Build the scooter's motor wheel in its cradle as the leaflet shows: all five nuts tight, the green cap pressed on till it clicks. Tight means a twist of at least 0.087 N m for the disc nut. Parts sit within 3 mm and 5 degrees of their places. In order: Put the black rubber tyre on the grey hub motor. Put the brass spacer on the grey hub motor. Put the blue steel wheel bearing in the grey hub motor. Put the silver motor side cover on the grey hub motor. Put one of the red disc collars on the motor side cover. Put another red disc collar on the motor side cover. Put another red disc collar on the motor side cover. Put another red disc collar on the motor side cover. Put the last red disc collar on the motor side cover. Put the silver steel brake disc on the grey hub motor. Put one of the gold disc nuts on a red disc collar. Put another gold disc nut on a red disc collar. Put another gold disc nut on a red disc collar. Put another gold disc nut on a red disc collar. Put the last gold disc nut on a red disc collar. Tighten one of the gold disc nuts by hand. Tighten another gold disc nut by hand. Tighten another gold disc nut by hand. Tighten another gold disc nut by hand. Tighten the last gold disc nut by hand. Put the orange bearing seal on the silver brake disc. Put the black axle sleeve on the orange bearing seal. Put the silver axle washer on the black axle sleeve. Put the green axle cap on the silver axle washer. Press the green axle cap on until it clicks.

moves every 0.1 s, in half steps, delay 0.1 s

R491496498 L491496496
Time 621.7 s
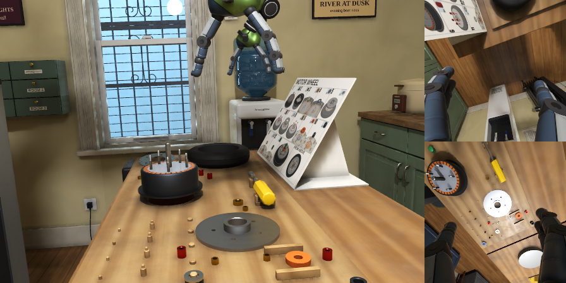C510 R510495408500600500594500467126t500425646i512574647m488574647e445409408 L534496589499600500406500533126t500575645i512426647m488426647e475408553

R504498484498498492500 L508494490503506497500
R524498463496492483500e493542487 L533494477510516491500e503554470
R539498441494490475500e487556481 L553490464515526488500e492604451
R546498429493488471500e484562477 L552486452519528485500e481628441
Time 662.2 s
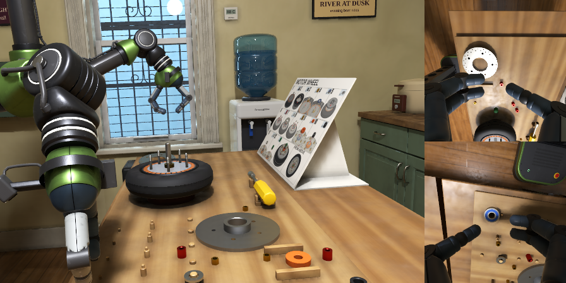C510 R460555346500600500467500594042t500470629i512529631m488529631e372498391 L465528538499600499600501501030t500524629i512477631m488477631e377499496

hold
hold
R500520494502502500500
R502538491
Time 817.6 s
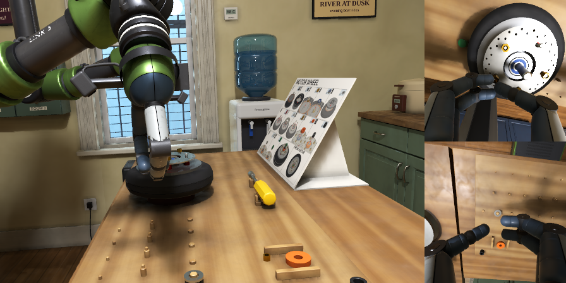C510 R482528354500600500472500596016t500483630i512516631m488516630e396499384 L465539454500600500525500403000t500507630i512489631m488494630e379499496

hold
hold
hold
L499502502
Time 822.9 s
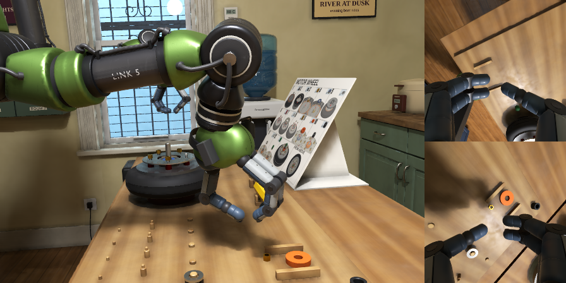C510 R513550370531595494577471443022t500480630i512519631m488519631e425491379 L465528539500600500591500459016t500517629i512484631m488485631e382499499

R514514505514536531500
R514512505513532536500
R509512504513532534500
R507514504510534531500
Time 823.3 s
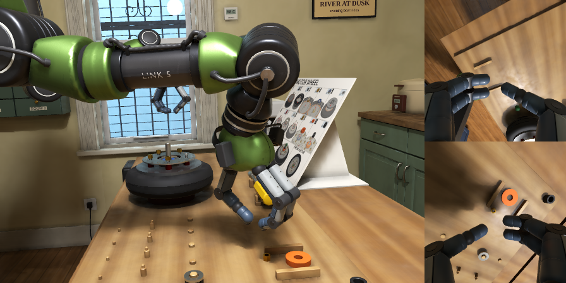C510 R515553371512599497568490427022t500480630i512519631m488519631e438484376 L465528539500600500591500459016t500517629i512484631m488485631e382499499

R505512503505530521500
R500508502
R498502500
hold
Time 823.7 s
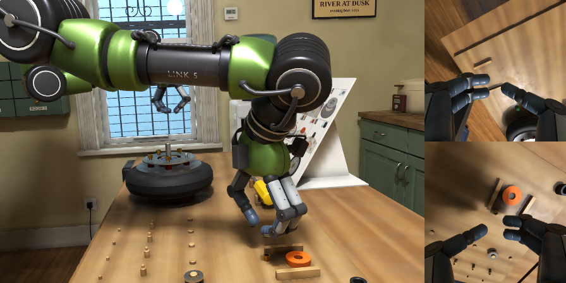C510 R516555371500600500557500418022t500480630i512519631m488519631e443480374 L465528538500600500591500459016t500517629i512484631m488485631e382499499

hold
hold
R500520498502504500500
R500538498502506500500
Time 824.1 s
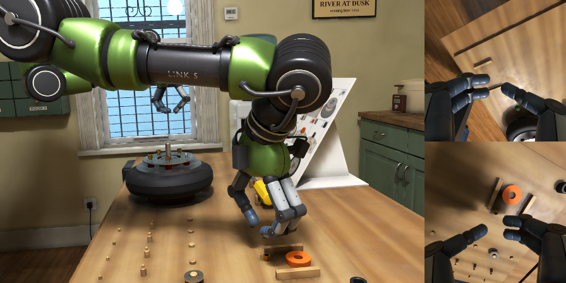C510 R516555371500600500556500417022t500480630i512519631m488519631e443479374 L465528539500600500591500459016t500517629i512484631m488485631e382499499

R500548498
R500546498500504500500
R500536498
R498526499500502500500
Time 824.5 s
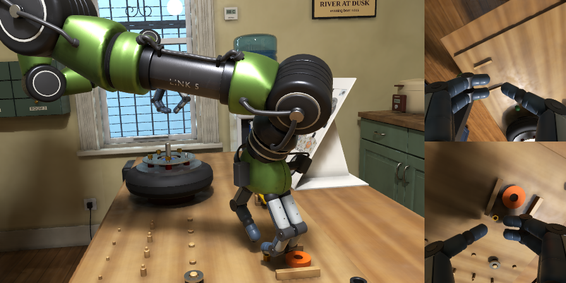C510 R516563371500600501554501416022t500480630i512519631m488519631e447476373 L465528538500600500591500459016t500517629i512484631m488485631e382499499

R498514499
hold
hold
R496498501
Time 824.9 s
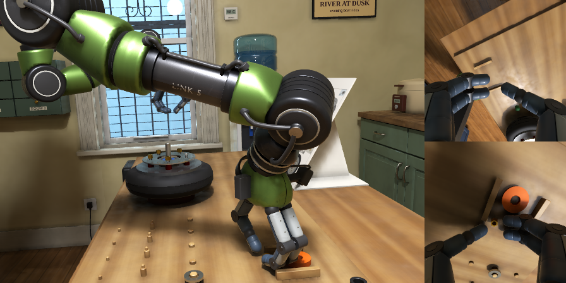C510 R516566370500600501553501415022t500480630i512519631m488519630e448475372 L465528539500600500591500459016t500517629i512484631m488485631e382499499

hold
hold
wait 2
Rt500505500i500496500m500496500
Ri500495500m500495500
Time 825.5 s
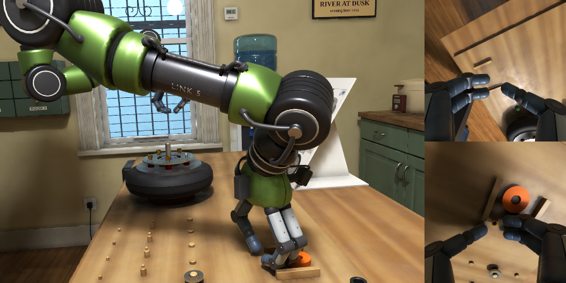C510 R516566371500600501553501415020t500481630i512518631m488518630e448475372 L465528538500600500591500459016t500517629i512484631m488485631e382499499

Rt500505500i500495500m500495500
Rt500505500i500495500m500495500
Rt500505500i500495500m500495500
Rt500505500i500495500m500495500
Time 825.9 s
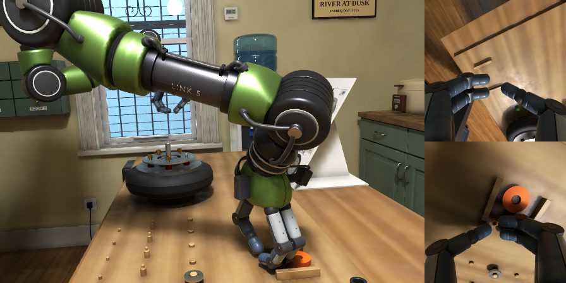C510 R516566371500600501553501415007t500488630i512512631m488512631e448475372 L465528538500600500591500459016t500517629i512484631m488485631e382499499

Rt500505500i500495500m500495500
Rt500505500i500495500m500495500
Rt500501500i500499500m500499500
Rt500503498i500497498m500499499
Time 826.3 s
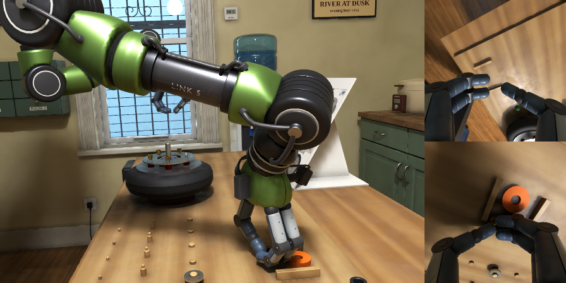C510 R516565371500600501553501415000t500492630i512509632m488507631e448475372 L465528539500600500591500459016t500517629i512484631m488485631e382499499

Rm500499499
hold
Rt500502499
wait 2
R498486500
R497472503
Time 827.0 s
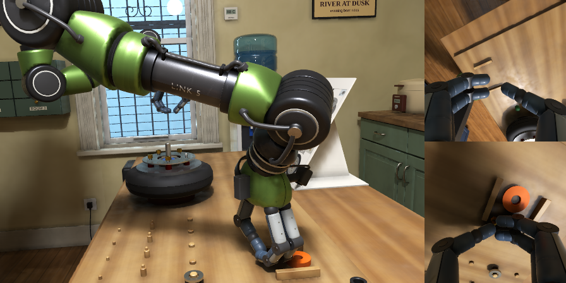C510 R516565371500600501553501415000t500492630i512510631m488506630e448476372 L465528539500600500591500459016t500517629i512484631m488485631e382499499

R489454521
R478442545500502500500
R461436574500504500500
R450436597500506500500
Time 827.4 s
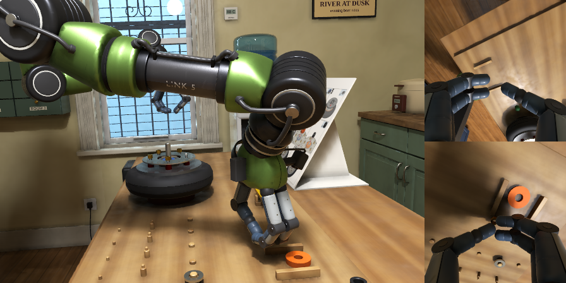C510 R514557376500600501553500415000t500492630i512510631m488506630e440482376 L465528538500600500591500459016t500517629i512484631m488485631e382499499

R442438612501506496500
R440442620500506492500
R438444623t500503498i500496498
R438448623501504498500
